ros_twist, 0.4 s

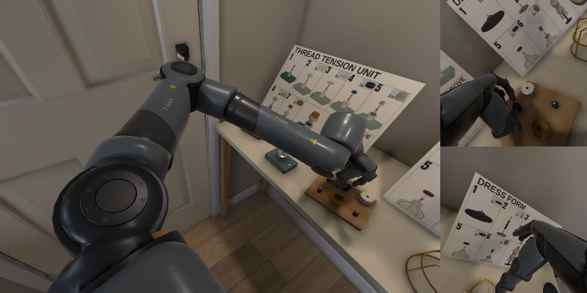R 592 -162 227, 0 0 -100, 88 -48 0, 96, tips 17 -13 122, 29 106 123, 6 107 125, -18 107 121. L 589 70 29, -2 -2 -100, -91 40 1, 9, tips 17 -28 108, 26 -64 109, 6 -44 75, -13 -40 66. Camera 105 63 470, 49 55 -67, 75 -66 0

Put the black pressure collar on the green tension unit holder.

right_twist: {linear: {x: 0.000, y: 0.000, z: 0.000}, angular: {x: 0.00, y: 0.00, z: 0.00}}
right_gripper: {position: 0.096}
right_thumb: {thumb_x: 0.000, thumb_y: 0.000, thumb_z: 0.000}
right_index: {index_x: 0.000, index_y: 0.000, index_z: 0.000}
right_middle: {middle_x: 0.000, middle_y: 0.000, middle_z: 0.000}
right_ring: {ring_x: 0.000, ring_y: 0.000, ring_z: 0.000}
left_twist: {linear: {x: 0.001, y: 0.000, z: -0.026}, angular: {x: 0.00, y: 0.00, z: 0.00}}
left_gripper: {position: 0.009}
left_thumb: {thumb_x: 0.000, thumb_y: 0.000, thumb_z: 0.000}
left_index: {index_x: 0.000, index_y: 0.000, index_z: 0.000}
left_middle: {middle_x: 0.000, middle_y: 0.000, middle_z: 0.000}
left_ring: {ring_x: 0.000, ring_y: 0.000, ring_z: 0.000}
